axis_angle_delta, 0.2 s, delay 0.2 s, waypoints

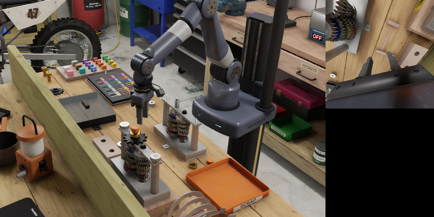R 533 2 130, -1 0 -100, 88 47 -1, 44. Base. Camera 1420 1095 959, -59 -65 -49, -75 66 3

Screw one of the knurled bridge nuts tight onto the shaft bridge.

position: 2.6 -1.6 -3.0; rotation: -0.01 -0.04 1.00 8.9
base: 0.0 0.1 0.0
